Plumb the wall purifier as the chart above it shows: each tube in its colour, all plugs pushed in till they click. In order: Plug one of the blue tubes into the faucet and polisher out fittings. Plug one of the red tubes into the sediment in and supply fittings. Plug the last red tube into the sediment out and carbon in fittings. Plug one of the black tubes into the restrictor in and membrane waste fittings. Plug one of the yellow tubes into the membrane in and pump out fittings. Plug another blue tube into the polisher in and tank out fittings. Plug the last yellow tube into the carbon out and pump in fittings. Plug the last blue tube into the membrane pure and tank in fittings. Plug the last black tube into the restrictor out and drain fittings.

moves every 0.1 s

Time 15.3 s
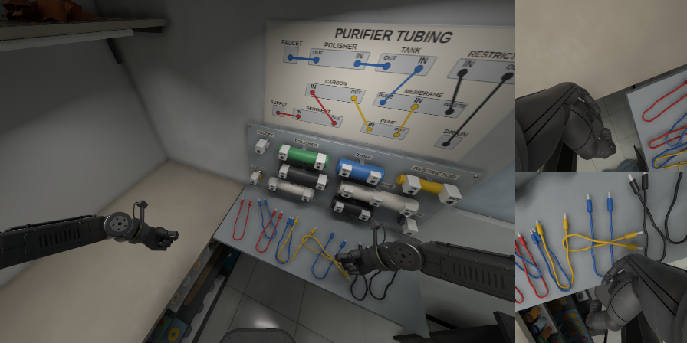C543 R564649302408539509540591514015t514520591i514558592m505537562r492534555l482533550e629562247 L431648321592539508540409485015t514480591i514442591m505463562r491467556l482467550e377562260 E500544

B504500498
B514501494
B527503488
B537504483
B540504481
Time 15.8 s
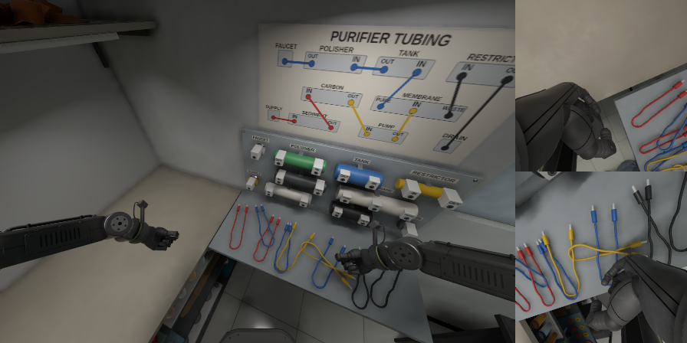C543 R564648303408539509540591514015t514520591i514558592m505537562r492534555l482533550e629563247 L431648321592539509540409485015t514480591i514442591m505463562r491467556l482467550e377562258 E500544

B536503484
B525502489
hold
hold
hold
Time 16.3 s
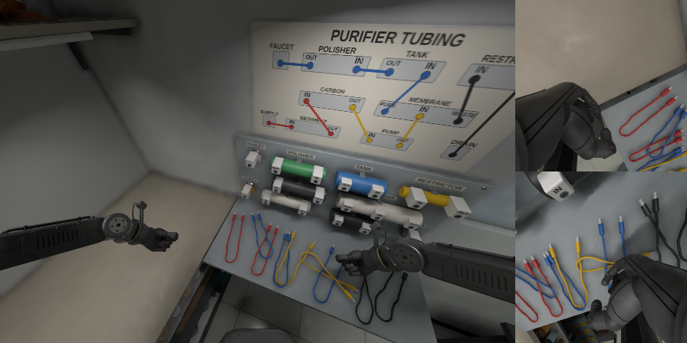C544 R564648301408539508540591514015t514520591i514558592m505537562r492534555l482533550e629562245 L431648319592539508540409485015t514480591i514442591m505463562r491467556l482467550e376562257 E500544

hold
hold
hold
hold
hold
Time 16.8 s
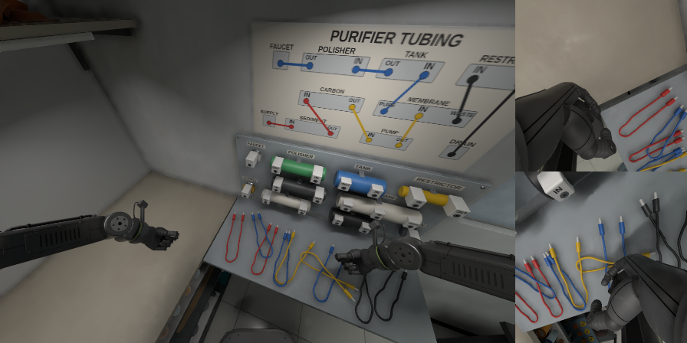C544 R564649302408539508540591514015t514520591i514558592m505537562r492534555l482533550e629562247 L431649320592539508540409486015t514480591i514442591m505463562r491467556l482467550e377562259 E500544

hold
hold
hold
hold
hold
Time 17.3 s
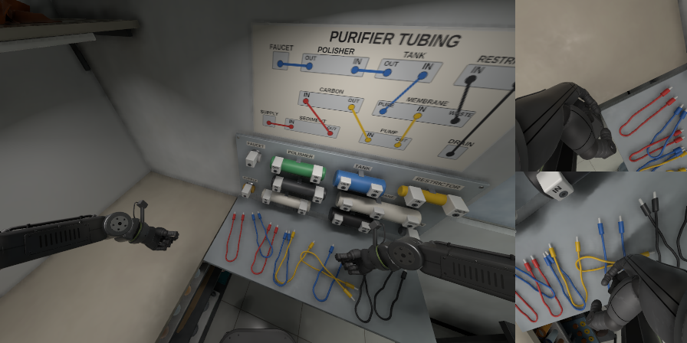C543 R564649302408539508540591514015t514520591i514558592m505537562r492534555l482533550e629562248 L431649321592539508540409486015t514480591i514442591m505463562r491467556l482467550e377562260 E500544

R487507508502496499500
R474516518503492497500
R460526528505489493500
R453532532507488489500
R449535533510488484500
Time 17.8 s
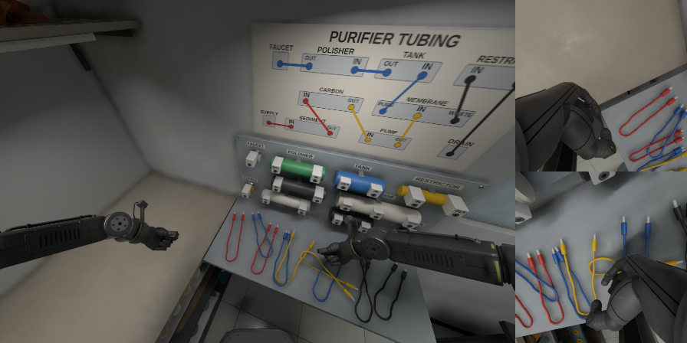C543 R554656310410544500543587523015t514520591i514558592m505537562r492534555l482533550e624569262 L431648321592539508540409485015t514480591i514442591m505463562r491467556l482467550e377562260 E500544

R447536534513490480500
R447533536515492477500
R446531539517494474500
R447527543519496472500
R447523547520498471500
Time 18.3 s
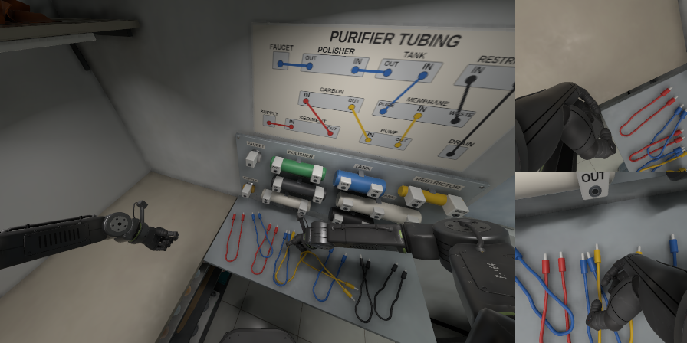C543 R532672327432573502565560546015t514520590i514558592m505537562r492534555l482533550e604584284 L431648320592539508540409485015t514480591i514442591m505463562r491467556l482467550e377562260 E500544

R449518550520499470500
R450514551520500471500
R454510549519501472500
R459507546518501475500
R466504541515501478500
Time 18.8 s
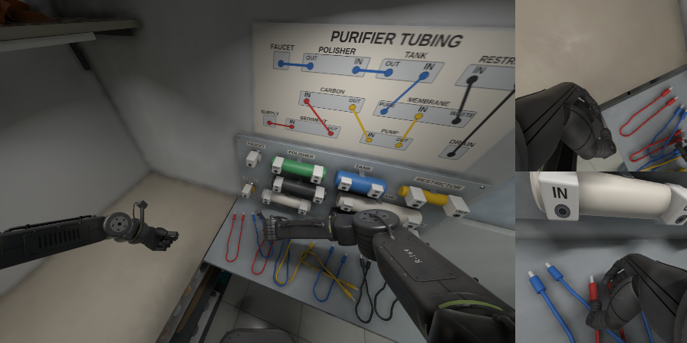C543 R515678346461590520579522557015t514520590i514558592m505537562r492534555l482533550e572595296 L432649320592539508540409485015t514480591i514442591m505463562r491467556l482467550e377562259 E500544

R474502534512501482500
R484501522508501488500
hold
hold
hold
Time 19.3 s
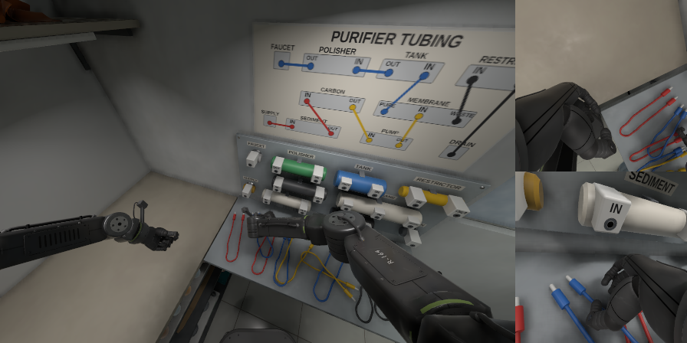C543 R508679355476592530582502557015t514520590i514558592m505537562r492534555l482533550e555598297 L432649320592539508540409485015t514480591i514442591m505463562r491467556l482467550e377562259 E500544

hold
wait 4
R502499499
hold
hold
hold
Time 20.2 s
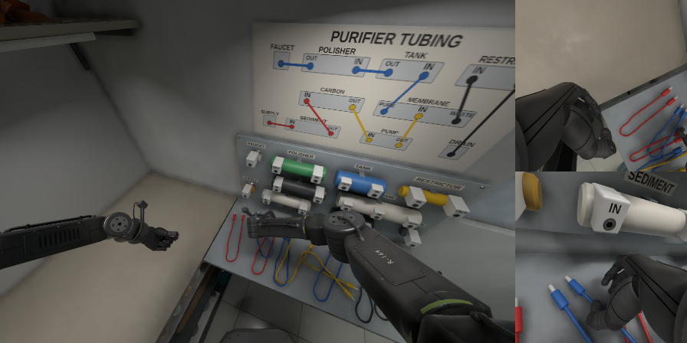C543 R509679355476592531582502557015t514520590i514558592m505537562r492534555l482533550e555598297 L432649320592539508540409485015t514480591i514442591m505463562r491467556l482467550e377562259 E500544

R500504506501499501500
R500510512
R499514514
R499514511
R499513506
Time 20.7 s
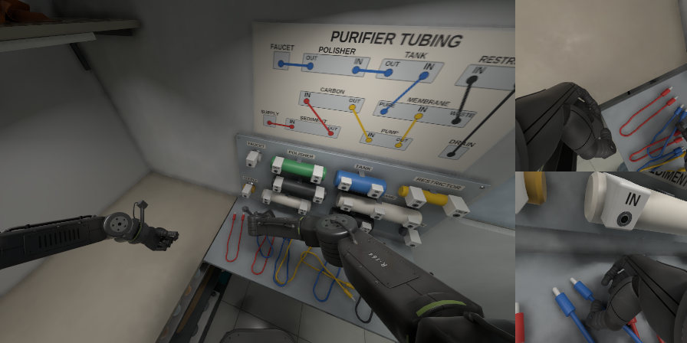C543 R508682359475592531581502558015t514520590i514558592m505537562r492534555l482533550e549600295 L432649320592539508540409485015t514480591i514442591m505463562r491467556l482467550e377562259 E500544

R500511502
R501508500
hold
hold
Rl500500501
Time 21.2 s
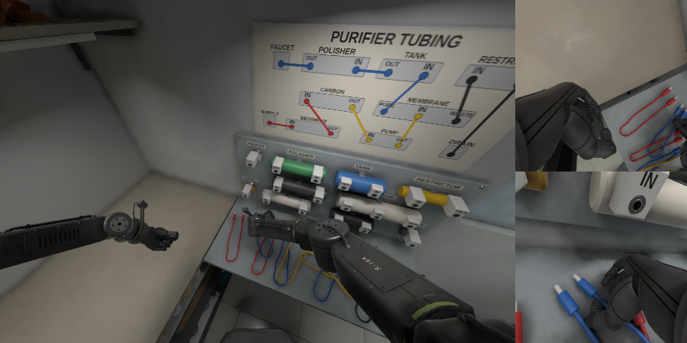C543 R508686361475592531581502558015t514520590i514558592m505537562r492534555l483533550e546601293 L432649320592539508540409485015t514480591i514442591m505463562r491467556l482467550e377562260 E500544

Rr500500501
hold
hold
hold
hold
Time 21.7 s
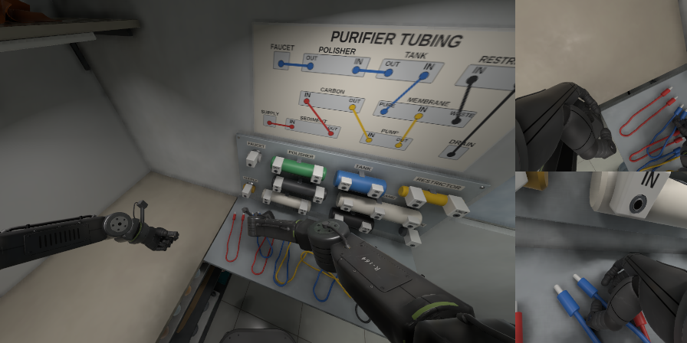C543 R508686360475592531581502558015t514520590i514558592m505537562r492534556l483533550e546602293 L432649320592539508540409485015t514480591i514442591m505463562r491467556l482467550e377562259 E500544

Rl499499500
hold
hold
hold
hold
hold
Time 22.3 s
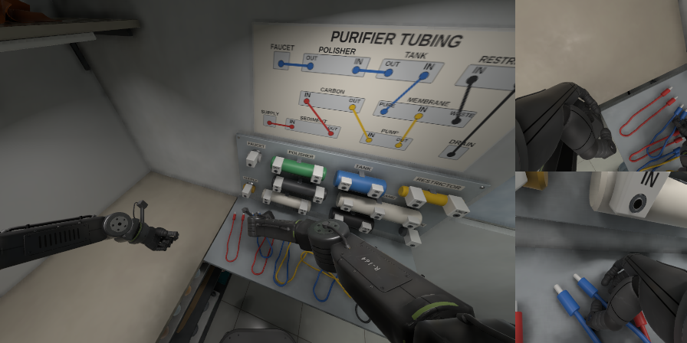C543 R508686360475592531581502558015t514520590i514558592m505537562r492534556l481532550e546602293 L432649320592539508540409485015t514480591i514442591m505463562r491467556l482467550e377562259 E500544

Rl501500500
hold
hold
Rl500501499
hold
Rt500501500i500499500
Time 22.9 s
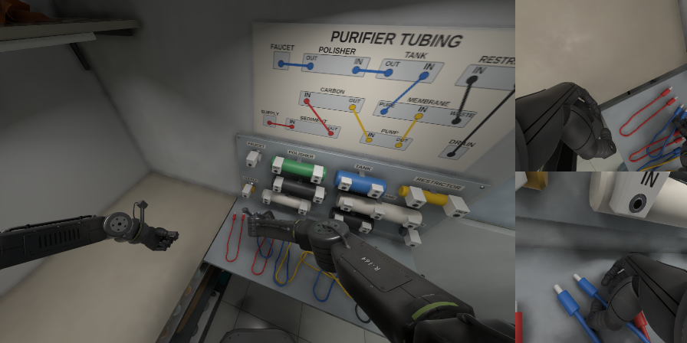C543 R508686360475592531581502558015t514520590i514558592m505537562r492534556l482533550e546602293 L432649320592539508540409485015t514480591i514442591m505463562r491467556l482467550e377562259 E500544

R501499498t501505500i501495500
R502499497l500500501
Ri500495500
R502499497t500502500i500495500
Ri500495500
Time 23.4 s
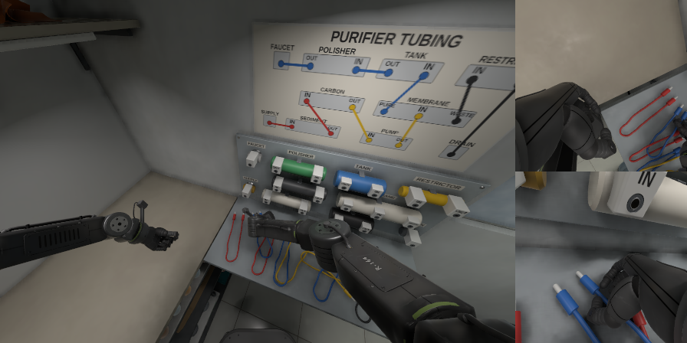C543 R508686360475592531581502558007t515525591i515553592m505537562r492534556l482533550e547602293 L432649320592539508540409485015t514480591i514442591m505463562r491467556l482467550e377562259 E500544

Rt500502500i501495500
Rt500503500i501495500
R501500499t500503500i501495500
Rt500504500i500501500
Rt500504500
